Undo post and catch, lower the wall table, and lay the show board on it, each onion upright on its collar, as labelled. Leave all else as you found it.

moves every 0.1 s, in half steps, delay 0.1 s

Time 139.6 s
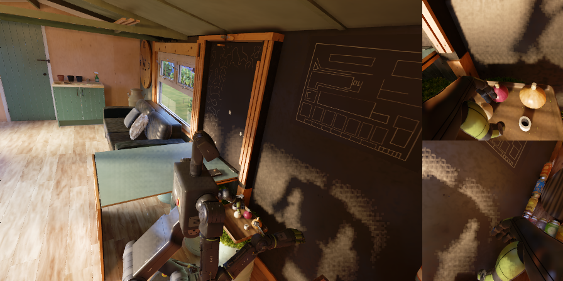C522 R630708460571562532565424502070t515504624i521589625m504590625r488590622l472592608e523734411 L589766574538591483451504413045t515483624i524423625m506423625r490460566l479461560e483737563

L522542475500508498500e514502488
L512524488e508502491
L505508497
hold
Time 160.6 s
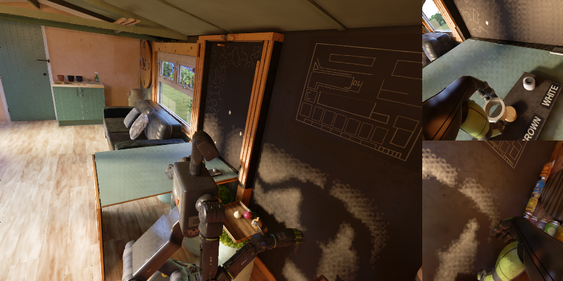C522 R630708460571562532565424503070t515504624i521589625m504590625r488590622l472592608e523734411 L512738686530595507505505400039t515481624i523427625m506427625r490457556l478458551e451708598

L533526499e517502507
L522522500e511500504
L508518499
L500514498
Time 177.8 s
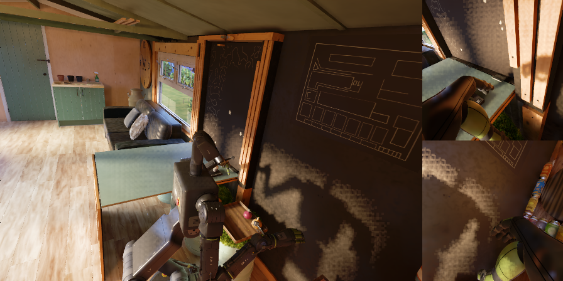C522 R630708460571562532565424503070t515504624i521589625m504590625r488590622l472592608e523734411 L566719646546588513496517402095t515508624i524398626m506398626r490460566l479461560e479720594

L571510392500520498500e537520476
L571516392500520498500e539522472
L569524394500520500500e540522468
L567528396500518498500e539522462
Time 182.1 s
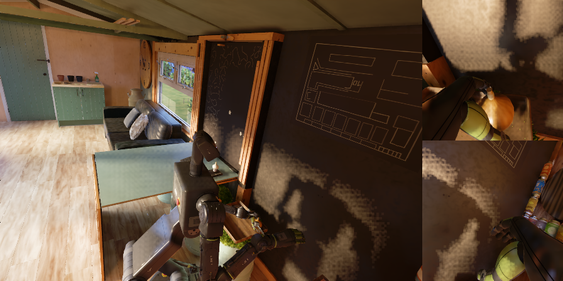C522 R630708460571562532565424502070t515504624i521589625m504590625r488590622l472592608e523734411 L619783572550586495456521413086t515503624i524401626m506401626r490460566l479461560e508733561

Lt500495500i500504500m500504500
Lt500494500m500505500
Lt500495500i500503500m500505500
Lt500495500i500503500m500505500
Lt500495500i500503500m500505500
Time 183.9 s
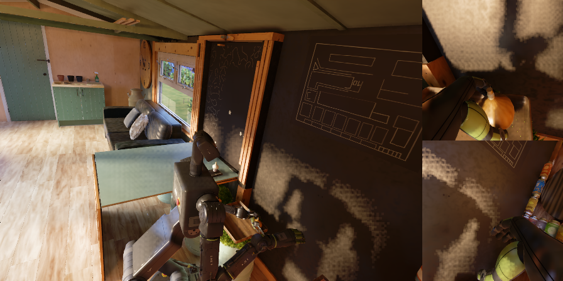C522 R630708460571562532565424502070t515504624i521589625m504590625r488590622l472592608e523734411 L619783572550586495456521413069t515495625i524411625m506411625r490460560l479461554e508733561

L498488500r500499497l500499498
L498472502
L499450504
L497430506r500499499l500499499e495494530
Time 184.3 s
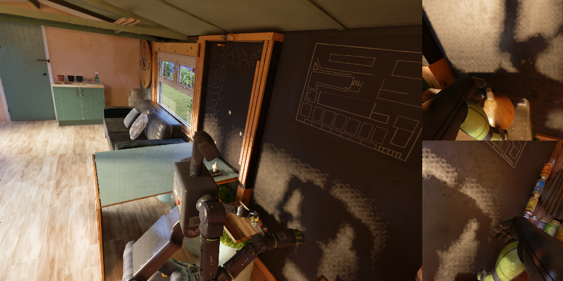C522 R630708460571562532565424503070t515504624i521589625m504590625r488590622l472592608e523734411 L618778572550586495456521413069t515495625i523411625m506411626r490459558l479460553e507733562

L483416517500498500500e487492542
L468410533500494500500e477494541
L458406544498490500500r499499499l500499499e473494538
L453404551500488500500e475492538
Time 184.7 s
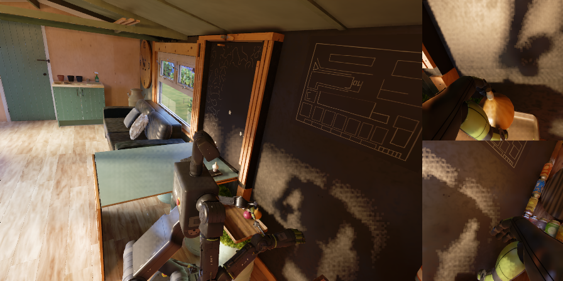C522 R630708460571562532565424503070t515504624i521589625m504590625r488590622l472592608e523734411 L613759578550586497459520411069t515495625i523411625m506411626r490458557l478459552e502731571

L448410556500488500500e473490538
L445418560500488500500e473490538
L440428565500486500500e469488539
L435440570500484502500e463486538
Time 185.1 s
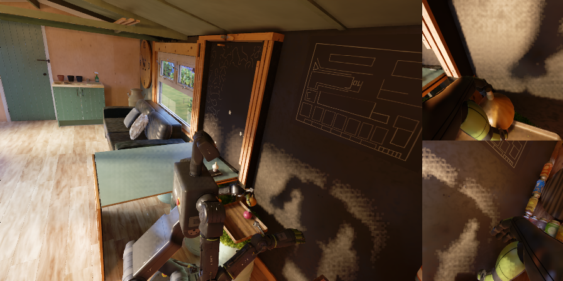C522 R630708460571562532565424503070t515504624i521589625m504590625r488590622l472592608e523734411 L601741591550586502468521408069t515495625i523411625m506411626r490458556l478458551e496729579

L430452575500482502500e457484539
L426460579500482500500e449484538
L423464580500482500500e443482535
L421468580500482500500e442478533
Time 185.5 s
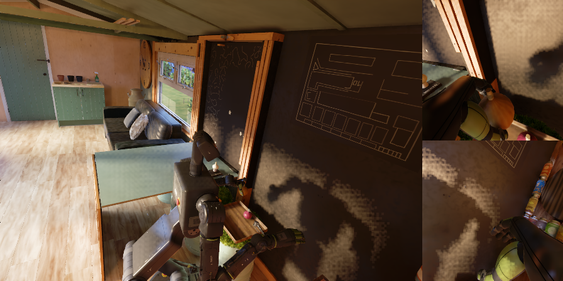C522 R630708460571562532565424503070t515504624i521589625m504590625r488590622l472592608e523734411 L585732607549587508480520404069t515495625i523411625m506411626r490458556l478458551e485726587

L421472582500480500500e440476530
L421476582500480500500e439476526
L421480582502482502500e437474522
L421484582502482502500e438474516
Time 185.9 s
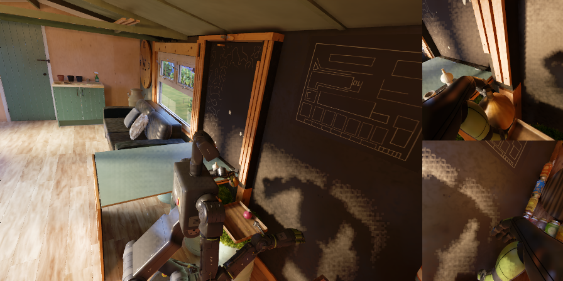C522 R630708460571562532565424503070t515504624i521589625m504590625r488590622l472592608e523734411 L567727626548587515494520402069t515495625i523411625m506411626r490458556l478458551e471720593

L421488582500480500500e439476510
L419492581500480500500
L419494583502480502500
L421498584502480502500
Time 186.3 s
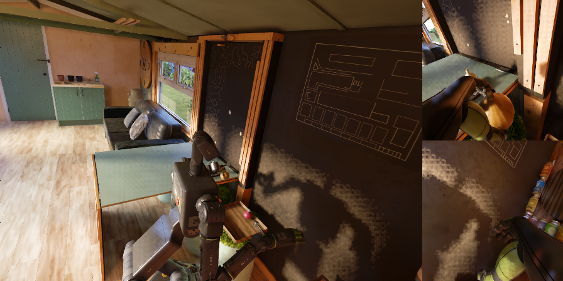C522 R630708460571562532565424503070t515504624i521589625m504590625r488590622l472592608e523734411 L549725644545587521508519402069t515495625i523411625m506411626r490458556l478458551e458715594

L421498582502480500500e460486495
L424498578500482500500e464486496
L426498575500482502500e474488498
L429500573502482502500e480490497
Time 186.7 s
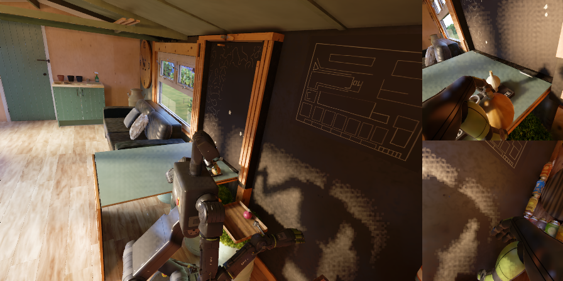C522 R630707460571562532565424503070t515504624i521589625m504590625r488590622l472592608e523734411 L532725662542587527521519404069t515495625i523411625m506411626r490458556l478458551e451713593

L433502570502482500500e484492497
L436502566502484500500e488492500
L439500563502484502500e491492503
L444500557500486502500e495492505
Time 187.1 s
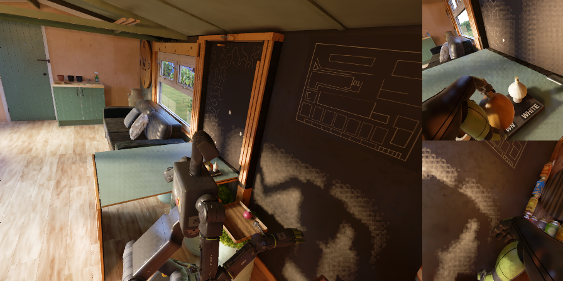C522 R630708461571562532565424503070t515504624i521589625m504590625r488590622l472592608e523734411 L518726677538587532533520408069t515495625i523411625m506411626r490458556l478458551e448711593

L458498544500490500500e497494506
L473498526502492500500e499496504
L488496510t499488500i500505500r500499499
L498496502
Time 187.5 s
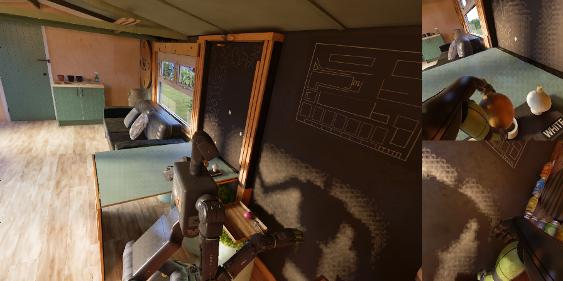C522 R630707460572562532565424503070t515504624i521589625m504590625r488590622l472592608e523734411 L511727684536587534538520410069t514495625i523411625m506411626r490458556l478458551e447710594

hold
hold
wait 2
L503496494t502488500
hold
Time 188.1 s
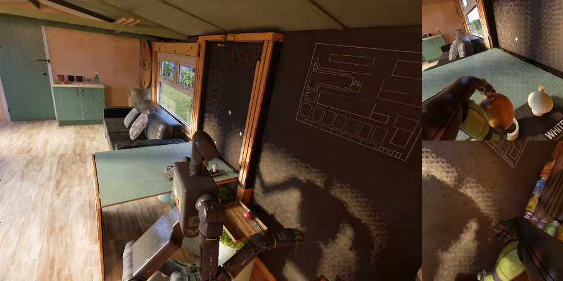C522 R630708460571562532565424503070t515504624i521589625m504590625r488590622l472592608e523734411 L511727684536587534538520410069t514496625i524412625m506411626r490457556l478458551e447710594

hold
hold
L506502501
L512508502
L520518503
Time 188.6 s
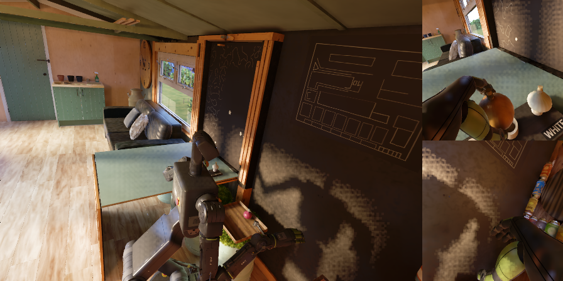C522 R630708460571562532565424503070t515504624i521589625m504590625r488590622l472592608e523734411 L512728684536587534538520410069t514496625i524411625m506411626r490457556l478458551e448710594

L526526504
L522526504
L514522500
L506516499
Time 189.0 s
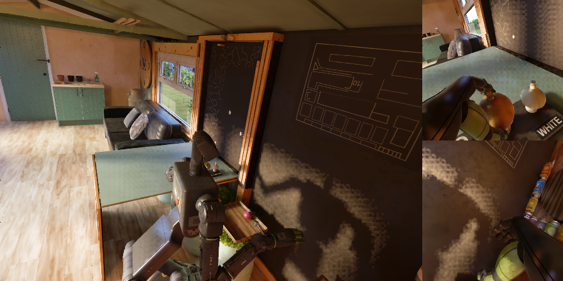C522 R630708461571562532565424503070t515504624i521589625m504590625r488590622l472592608e523734411 L516733686536587534538520410069t514496625i524411625m506411626r490457556l478458551e452712594

L500510498
L500506498
L500504498
hold
